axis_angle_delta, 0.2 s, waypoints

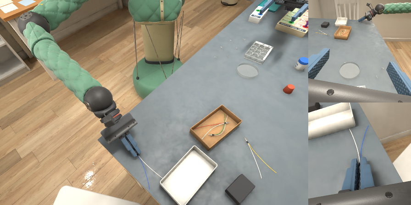R 1031 -11 16, 60 57 -56, 68 -73 0, 5. L 534 513 201, 66 -69 -30, -75 -65 -14, 110. Camera 1230 96 571, -58 -8 -81, -6 100 -6

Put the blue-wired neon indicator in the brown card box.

right position: -0.1 0.1 2.7; gripper: 0.6
left position: 0.0 0.0 0.0; rotation: -0.12 0.52 -0.85 0.1
